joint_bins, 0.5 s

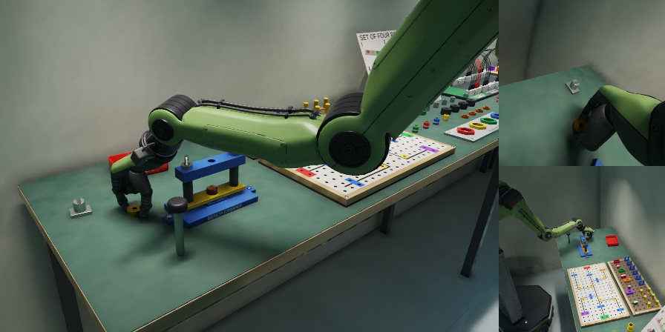R joints 23 8 68 -55 13, 616 -247 775, 0 0 -100, 97 -23 0, 18, tips 15 24 124, 16 68 125, 7 45 63, -10 43 56. Torso joints 748. Base. Camera 208 303 1174, 28 -86 -42, -95 -32 2

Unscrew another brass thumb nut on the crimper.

122 133 166 95 136 63 128 127 128 127 131 128 128 127 135 128 127 135 128 128 128 128
